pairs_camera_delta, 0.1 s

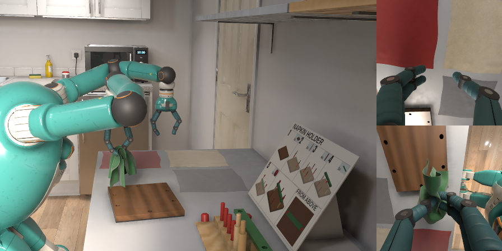R -240 85 1442, -2 97 22, -97 3 -24, 0, tips 0 -12 146, 12 4 147, -12 5 147. L -95 24 1776, -3 97 22, 98 -1 19, 52, tips 0 35 145, 12 -34 146, -12 -34 146. Base. Camera 559, 3 -98 -22

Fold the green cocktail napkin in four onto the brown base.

R: position x=-1 y=+7 z=-26 rotation rx=+0.0 ry=-0.5 rz=-0.1 thumb thumb_x=+0 thumb_y=+16 thumb_z=-7 index index_x=+0 index_y=-11 index_z=-6 middle middle_x=+0 middle_y=-12 middle_z=-6 | L: position x=+0 y=+0 z=+0 grip=+1 thumb thumb_x=+0 thumb_y=+0 thumb_z=+0 index index_x=+0 index_y=+0 index_z=+0 middle middle_x=+0 middle_y=+0 middle_z=+0 | base forward=+0 left=+0 turn_left=+0.0
